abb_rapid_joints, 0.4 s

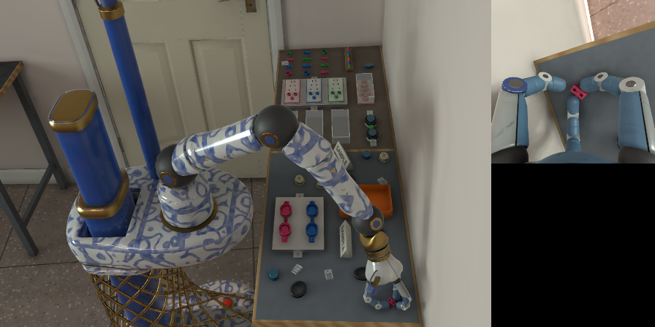R joints 17 51 3 97 -55 19 -97, 603 -205 765, 28 -32 -91, -61 67 -42, 23, tips 0 -20 133, 17 10 133, -17 10 132. Torso joints 500. Base. Camera 447 -1066 2035, -14 73 -67, 99 10 -11
MoveAbsJ [16.9,50.7,2.8,96.6,-54.8,19.2,-97.2], vmax, fine, tool0;
g_MoveTo 23.5;
Set_thumb [0.0,-20.0,132.9];
Set_index [17.2,9.8,132.5];
Set_middle [-16.9,9.6,132.3];
Set_torso [500.0];
Set_base [0.0,0.0,0.0];

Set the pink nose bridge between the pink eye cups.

MoveAbsJ [16.7,51.1,2.5,96.4,-55.0,19.0,-97.0], vmax, fine, tool0;
g_MoveTo 14.2;
Set_thumb [0.0,-14.7,132.9];
Set_index [13.1,7.4,132.9];
Set_middle [-12.8,7.1,132.8];
Set_base [0.0,0.1,0.0];
